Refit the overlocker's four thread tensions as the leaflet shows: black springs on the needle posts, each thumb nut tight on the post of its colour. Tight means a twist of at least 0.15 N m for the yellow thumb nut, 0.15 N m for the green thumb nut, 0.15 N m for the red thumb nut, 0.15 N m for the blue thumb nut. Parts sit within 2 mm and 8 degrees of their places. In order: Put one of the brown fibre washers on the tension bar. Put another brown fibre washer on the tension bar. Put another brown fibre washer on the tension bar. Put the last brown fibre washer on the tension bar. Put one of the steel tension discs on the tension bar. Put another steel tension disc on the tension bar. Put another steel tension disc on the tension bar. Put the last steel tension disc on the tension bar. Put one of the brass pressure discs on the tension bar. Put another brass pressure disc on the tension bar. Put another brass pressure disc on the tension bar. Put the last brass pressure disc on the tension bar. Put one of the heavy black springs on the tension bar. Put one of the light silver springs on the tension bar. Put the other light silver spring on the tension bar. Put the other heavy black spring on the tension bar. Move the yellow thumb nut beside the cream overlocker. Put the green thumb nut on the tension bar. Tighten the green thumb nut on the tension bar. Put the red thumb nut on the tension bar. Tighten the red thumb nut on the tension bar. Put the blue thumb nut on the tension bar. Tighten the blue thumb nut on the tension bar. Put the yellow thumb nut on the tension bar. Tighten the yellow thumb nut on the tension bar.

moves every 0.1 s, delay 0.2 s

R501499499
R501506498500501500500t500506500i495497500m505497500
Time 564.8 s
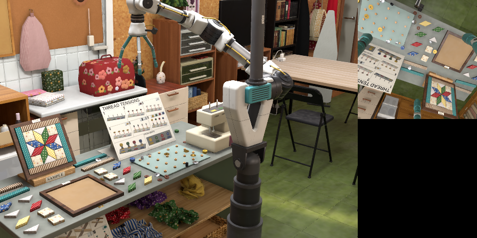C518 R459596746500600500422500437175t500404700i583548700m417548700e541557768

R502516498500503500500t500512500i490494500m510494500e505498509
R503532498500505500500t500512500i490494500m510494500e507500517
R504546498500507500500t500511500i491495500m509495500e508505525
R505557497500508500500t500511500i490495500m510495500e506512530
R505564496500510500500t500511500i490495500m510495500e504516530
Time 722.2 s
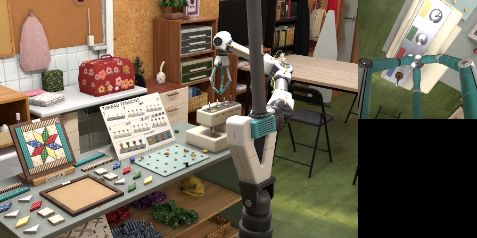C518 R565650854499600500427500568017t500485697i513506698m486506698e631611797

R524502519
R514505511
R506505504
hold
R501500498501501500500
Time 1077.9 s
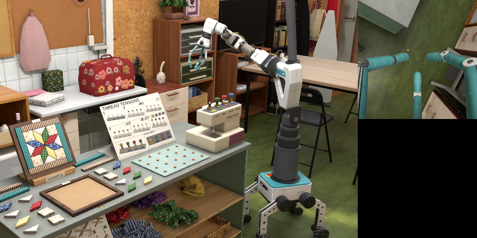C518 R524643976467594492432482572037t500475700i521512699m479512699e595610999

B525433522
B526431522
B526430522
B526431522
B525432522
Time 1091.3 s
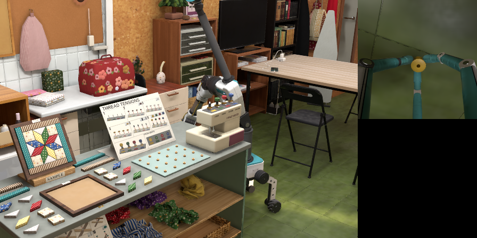C518 R483903999499600499420499441022t500485699i515509699m484509699e525766999

R500471500i483490493e511476492
R501472499e510476491
R500473500e509476489
R501473500e509475490
R501474501e509475489
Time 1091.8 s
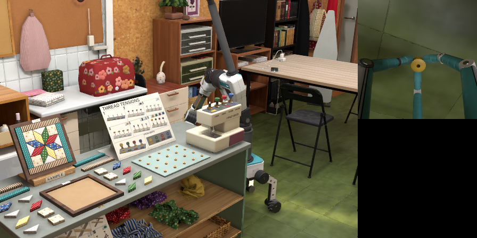C518 R482891999499600499420499441022t500485699i515509699m485509699e529755999

R501474500e509475489
R501473501e509475489
R503472500e509475489
R502472501e509474489
R501473501e508474487
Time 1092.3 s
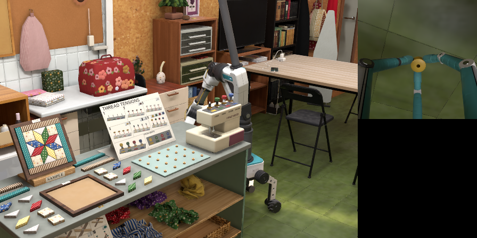C518 R483882999499600499420499441022t500485699i515509699m485509699e532747999

R503475500e508474485
R503474501501500500500e509474486
R503474501e508474485
R503474501e508474485
R504476502e508473481
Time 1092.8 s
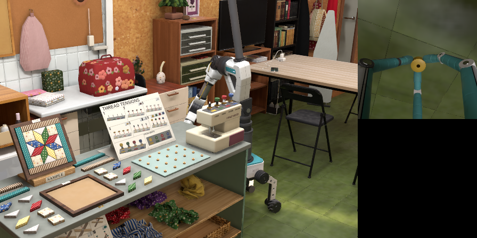C518 R483871999499600500420499441022t500485699i515509699m485509699e537734999

R504480501e507472473
R504486502501500499500e506479475
R504493501e504489481
Re502497491
hold
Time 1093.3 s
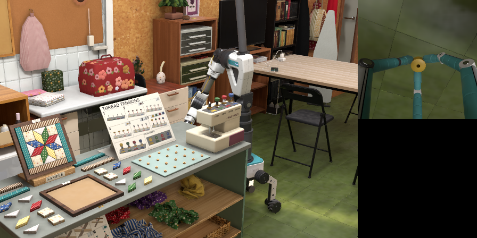C518 R485864999500600500420500441022t500485699i515509699m485509699e540726999

hold
R500496500
R500489500500497500500
R500480500500492500500
R500467500500486500500i482491493m518492493
R500457500500481500500
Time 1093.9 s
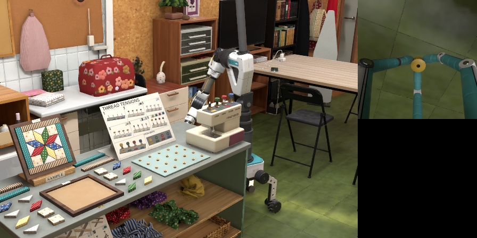C518 R485863999501600501420501439022t500485699i515509699m485509699e541725999

R500449500500478500500
R501445500500476500500
R501443500500476500500
R502443501500475500500
R501443500500475499500
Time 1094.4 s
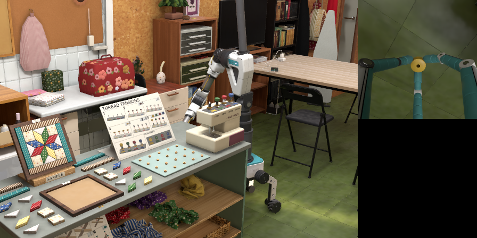C518 R485847999500600501438500422022t500485699i515510699m485510699e541723999

R501443500500475499500
R501443500500475499500
R501443500500476499500
R501443500500475499500m517490493
R500443500500476499500
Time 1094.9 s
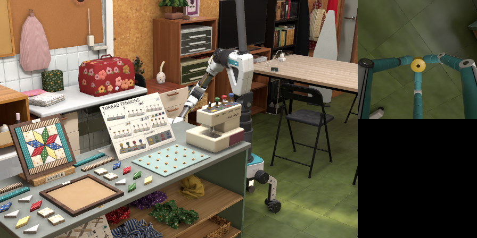C518 R485824999500600501469500405022t500485699i515510699m485510699e537716999

R500443500500475500500
R501443500500475499500
R501443500500475499500
R500443500500475499500
R501444500500476500500
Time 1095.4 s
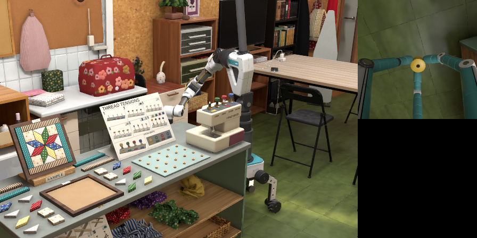C518 R485799999500600500507500400022t500484699i515510699m484509699e528704999

R501444500500476500500
R501444500500475500500
R501443500500475499500
R501443500500475499500
R501443500501475499500
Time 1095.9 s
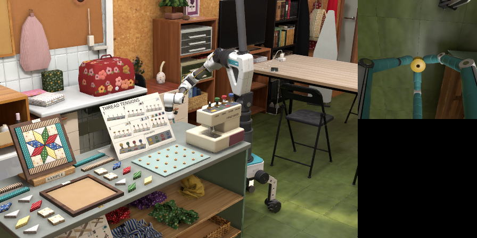C518 R485776999499600500541500409022t500484699i515510699m484509699e521693999

R501443500501475500500i484490494m518492494
R501443500500475500500
R501443500500476500500
R502443499500476499500
R501443498500475499500
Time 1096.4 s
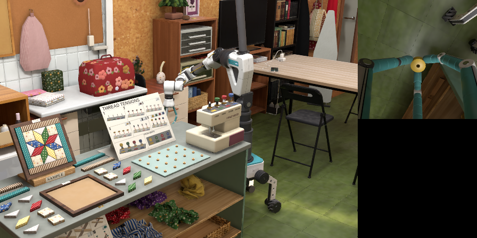C518 R485753999499600500571500429022t500484699i515509699m485510699e515683999

R502443497500475499500
R502444495500475500500
R502444494501475500500e482473495
R502444491501475500500e479465494
R502444490501475500500e478459494
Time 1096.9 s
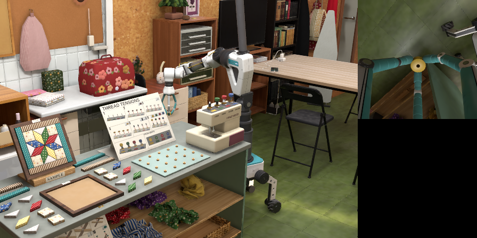C518 R485730999500600499591500458022t500484699i515509699m485510699e509674999

R503444488500476500500i483490493m517490493e479457493
R504445486500476499500e480458491
R504445484500476499500e480458487
R504446482500475499500e482458487
R504447480500475500500e483457484
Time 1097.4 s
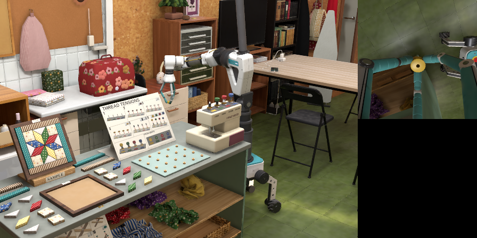C518 R486708999499600500600501492021t500484699i515509699m485509699e500657999

R504447478500475500500e484456481
R504448477500475500500e486456480
R505449475500475500500e488454479
R505450473500476500500e490453479
R506451471500476500500e492452477
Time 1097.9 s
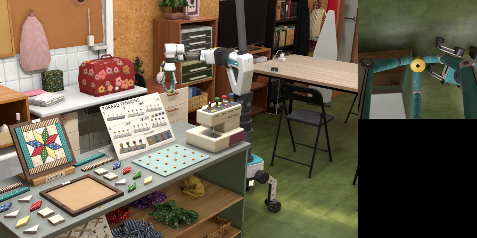C518 R487689998500600500597500524021t500484699i515509699m485509699e494642999

R505452469499476500500e494454474
R506453468500475500500e497451474
R506454467500475500500e499452473
R506455466500475500500e501455469
R506456465499475500500e503458470
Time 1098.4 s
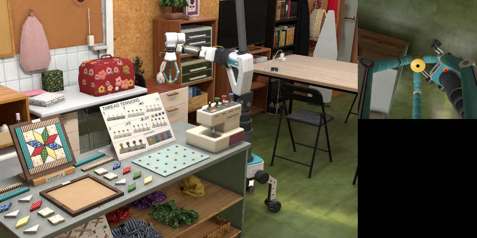C518 R489669987500600500583500556021t500484699i515509699m485509699e490622999

R506456464499476500500e504461467
R507458465499476500500e507461469
R506460467500477501500e507466468
R505466472500481501500e506474472
R505473478500485501500
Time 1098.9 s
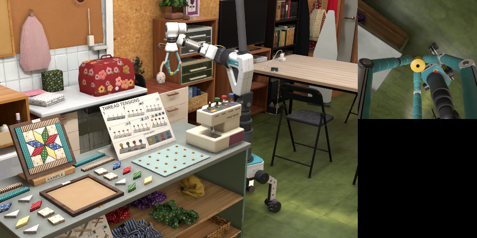C518 R491651972500600500558500581021t500484699i515509699m485509699e491604999

R504483486
R502492493499495500500
hold
hold
hold
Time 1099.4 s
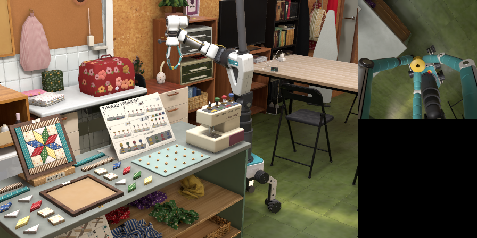C518 R492641964500600499540501592022t500484699i515509699m485509699e493596999

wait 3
R502499499
hold
hold
B500501503
B502503512
R502499498501500500500 B503506525
B505509538
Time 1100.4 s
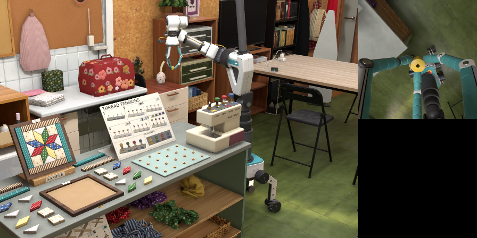C518 R492642963500600499540501592022t500484699i515509699m485509699e493596999

B506512550
B507514560
B508515569
B509516576
B509517580
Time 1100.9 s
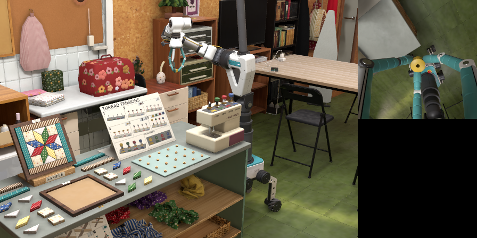C518 R499642940500600500526500597021t500484699i515509699m485509699e488596999

R501499501 B509518581
B509518579
B508517575
B508516570
B507514562
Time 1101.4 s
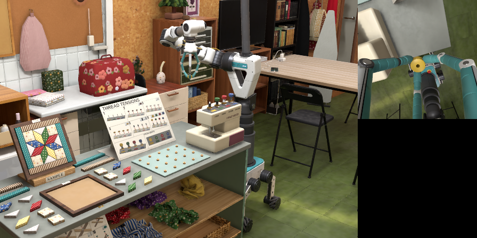C518 R522642900500600500498500600021t500484699i515509699m485509699e487596980

B506511551
B504508539
B503505527
B502503513
hold
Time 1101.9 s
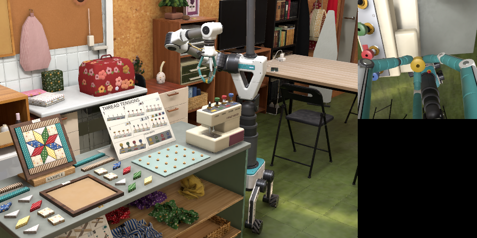C518 R548642875500600500477500597021t500484699i515509699m485509699e496596945

hold
hold
hold
hold
R502501492
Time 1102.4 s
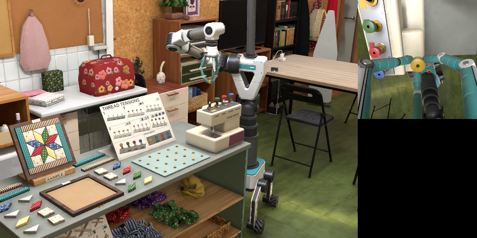C518 R549642874500600500476500597021t500484699i515509699m485509699e496596944

R500502482
R499506466500499500500
R498508454e517506471
R498511443500498500500e523509464
R498512437e529508460
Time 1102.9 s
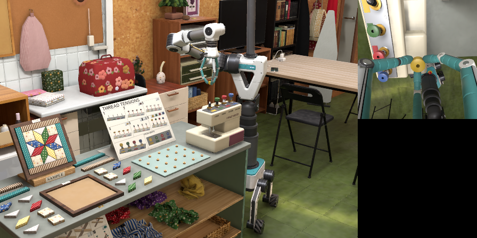C518 R548642869500600500476500597021t500484699i515509699m485509699e498597940

R497512435499498501500e533509458
R497512437
R498509447
R498509458499499501500
R498509472
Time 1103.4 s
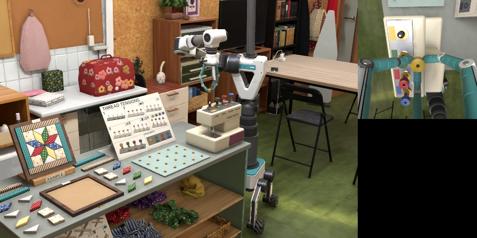C518 R547648841500600501473499596021t500484699i515509699m485509699e513601921

R499509483
R501507493
hold
R502500500
hold
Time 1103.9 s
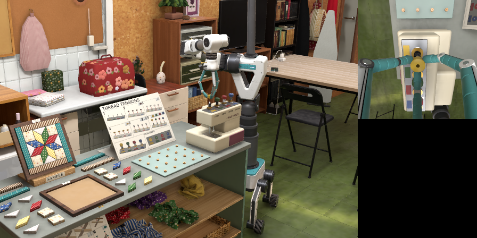C518 R546652831500600501473499596021t500484699i515509699m485509699e518603916

hold
R501502501
R502506501
R502508501
R502508501t499511497i484489493m518492493
R501507501
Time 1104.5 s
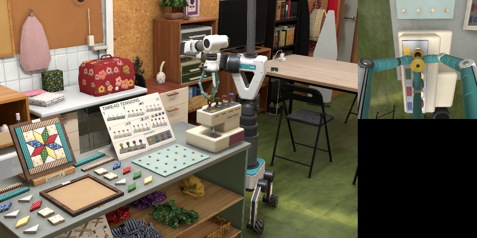C518 R546653831500600500472500596021t500484699i515509699m485509699e517604916

R501506501
R501505501
R502505501t499508498i488494496m511494497
R502504501
R502504501
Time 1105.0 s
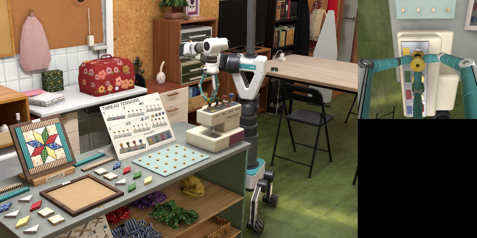C518 R546656831500600500473500596021t500484699i516508699m485509698e517606916

Rm512494496e500500500
Rt499509497i488492495m513493495
Rt499510497i486491495m515492495
Rt499511496i483491493m516491494
Rt499512496i483490493m517490493
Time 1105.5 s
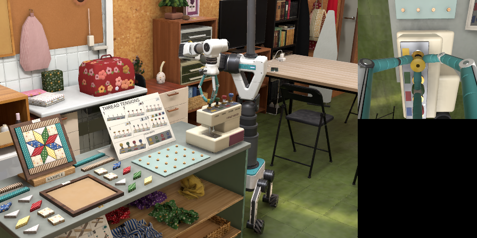C518 R546658831500600500473500596022t500484699i516509699m485509699e516606916

hold
R501501501500512500500
R501501501500533500500m517491494
R501501501500554500500e500495502
R501501501500567500500
R501501501500571500500i482492493m516491494e503489502
